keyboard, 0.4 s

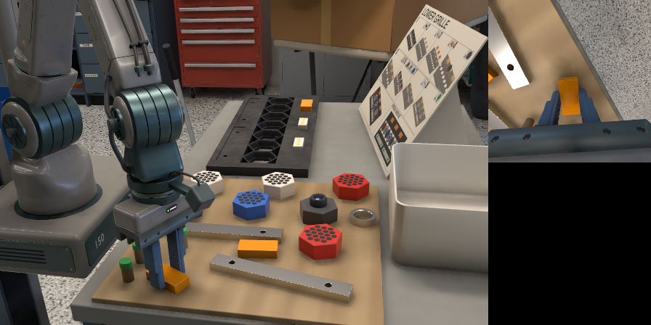R -125 420 587, 0 100 -1, -63 -1 -78, 27. Camera 1276, -2 41 91, 100 5 0

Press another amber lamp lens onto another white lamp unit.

> d1 r20 w2 x27
